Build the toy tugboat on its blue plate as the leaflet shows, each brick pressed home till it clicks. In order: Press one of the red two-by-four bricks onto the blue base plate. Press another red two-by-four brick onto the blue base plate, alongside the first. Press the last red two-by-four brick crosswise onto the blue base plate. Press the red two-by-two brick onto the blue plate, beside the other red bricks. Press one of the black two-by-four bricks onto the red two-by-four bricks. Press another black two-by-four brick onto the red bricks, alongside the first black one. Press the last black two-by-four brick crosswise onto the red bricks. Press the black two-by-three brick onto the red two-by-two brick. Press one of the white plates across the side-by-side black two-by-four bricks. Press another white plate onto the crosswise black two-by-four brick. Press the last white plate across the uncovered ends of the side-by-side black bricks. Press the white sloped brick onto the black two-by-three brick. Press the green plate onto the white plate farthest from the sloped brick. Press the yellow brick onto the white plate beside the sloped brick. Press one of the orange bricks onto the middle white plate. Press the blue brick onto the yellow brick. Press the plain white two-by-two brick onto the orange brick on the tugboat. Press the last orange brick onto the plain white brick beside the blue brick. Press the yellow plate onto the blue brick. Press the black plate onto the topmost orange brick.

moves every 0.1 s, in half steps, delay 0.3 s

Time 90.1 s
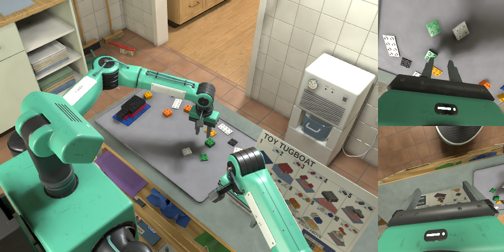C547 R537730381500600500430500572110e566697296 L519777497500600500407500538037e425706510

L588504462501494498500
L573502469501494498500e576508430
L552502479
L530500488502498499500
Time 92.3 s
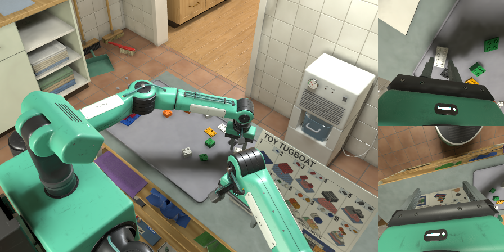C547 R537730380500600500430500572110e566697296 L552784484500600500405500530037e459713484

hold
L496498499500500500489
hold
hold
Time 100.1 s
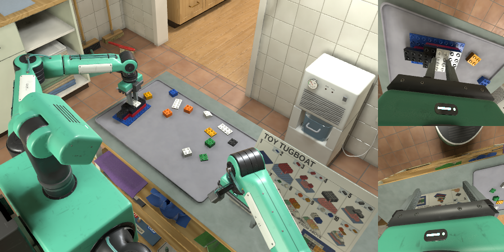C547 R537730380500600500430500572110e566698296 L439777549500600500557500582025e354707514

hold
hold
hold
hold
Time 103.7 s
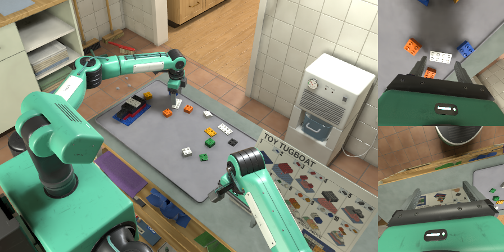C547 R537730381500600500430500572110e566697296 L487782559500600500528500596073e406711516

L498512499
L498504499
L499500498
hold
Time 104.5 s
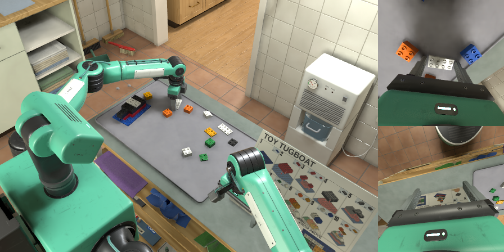C547 R537730381500600500430500572110e566697296 L487790559500600500528500596073e407715515

hold
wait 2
L498488499
L496476499
L485456494500492500500e484474504
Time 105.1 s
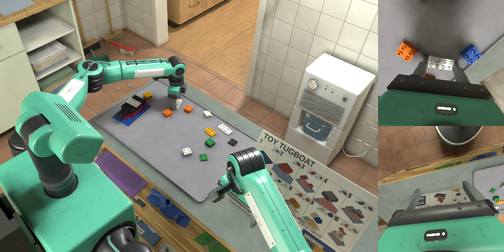C547 R537730381500600500430500572110e566697296 L487790559500600500528500596063e407715515

L472442490500484500500
L456434486499472498500
L445442482498464499500
L441458481500462500500
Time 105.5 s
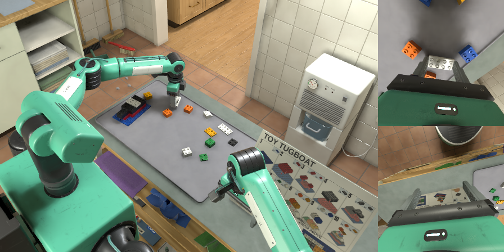C547 R537730381500600500430500572110e566697296 L486783559500600501524500597063e405712516

L439478481500462500500
L439490481498460501500
Re501502502 L440496479498460501500e444492499
L441498479500462500500
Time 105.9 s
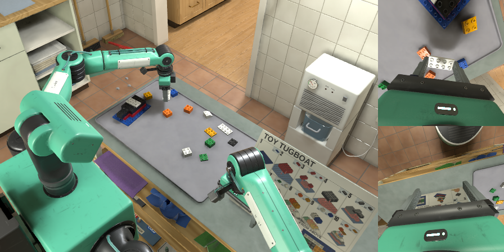C547 R537730381500600500430500572110e566697296 L474773555500600501498499600063e391706518

L441498481500462500500
L439498481498462499500
L440500479498462499500
L441500479500460500500
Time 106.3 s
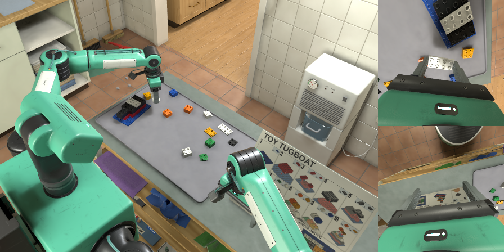C547 R537730381500600500430500572110e566697296 L462772551500600501469499595063e377705518

L441498479499460502500
L439498481499462502500
Re501502502 L441500481500462500500e448496485
L443508480498462499500
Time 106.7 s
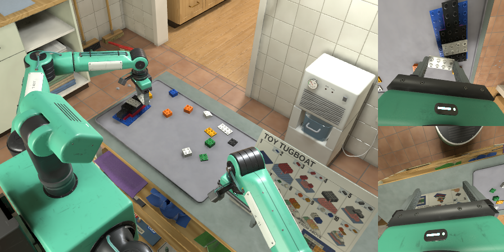C547 R537730381500600500430500572110e566697296 L449773547500600501443500582063e363705516

L449514481498466499500
L466516488500478500500
L485514494
L497508497499498502500
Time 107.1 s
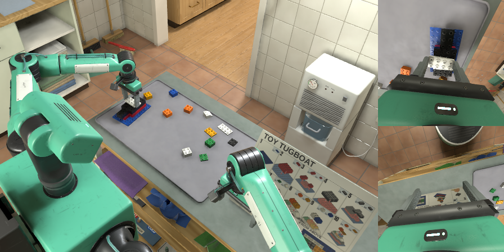C547 R537730381500600500430500572110e566697296 L437774543500600500422500563063e351705512

hold
hold
hold
hold
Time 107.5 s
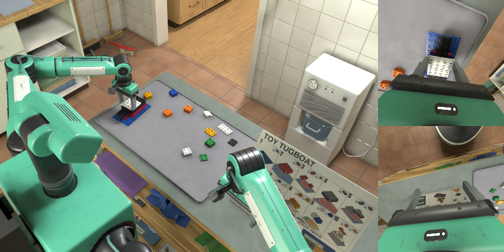C547 R537730381500600500430500572110e566697296 L434777542500600500418500557063e347706511

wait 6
L501498498
L501500496
L501502498
L501502498
L499502498
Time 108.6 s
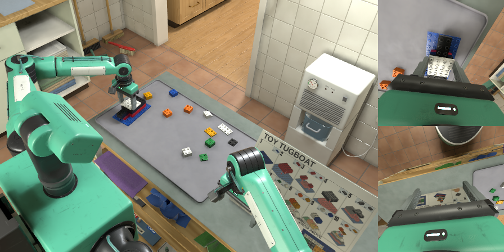C547 R537730381500600500430500572110e566697296 L434777542500600500418500557063e348706511

L499502498
L498502499
L498502499
L498510499
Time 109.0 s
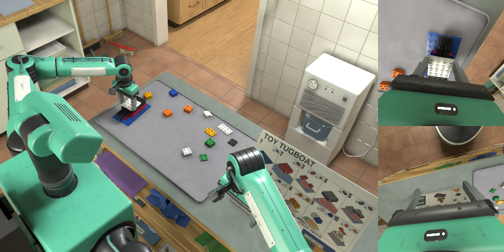C547 R537730381500600500430500572110e566697296 L434778542500600500418500557063e348706511

L498518499
L498524499
L498528499
hold
L498522499
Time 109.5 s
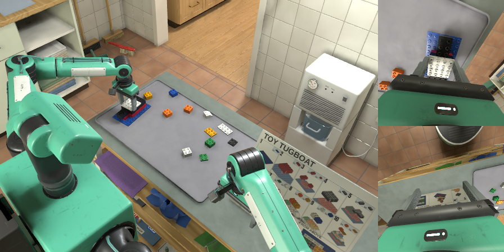C547 R537730380500600500430500572110e566697296 L434778542500600500418500557063e348706511

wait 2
L498514499
L498506499
L498502499
L498498499500500500510
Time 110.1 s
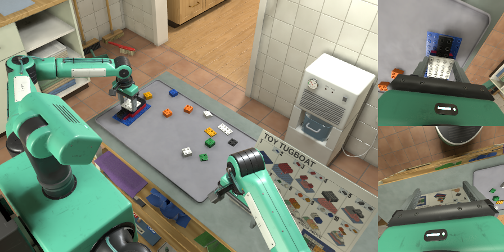C547 R537730380500600500430500572110e566697296 L434779542500600500418500557063e348707511

L499498498501500498509
L499496498
L499496498
hold
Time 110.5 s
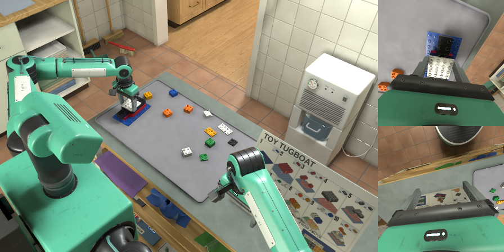C547 R537730381500600500430500572110e566697296 L434779542500600500418500557072e348707511

hold
L501490498
L501482498
L507476496
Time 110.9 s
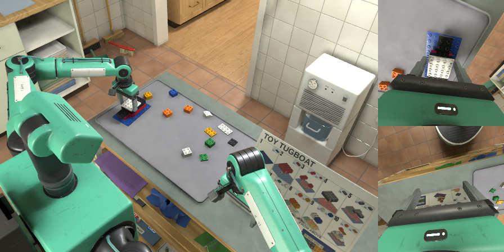C547 R537730381500600500430500572110e566697296 L434778542500600500418500557072e348707511

L518474495500502500503
L540482491500504500500
L560492486500504500500e555492518
L579498479500506500500e573494523
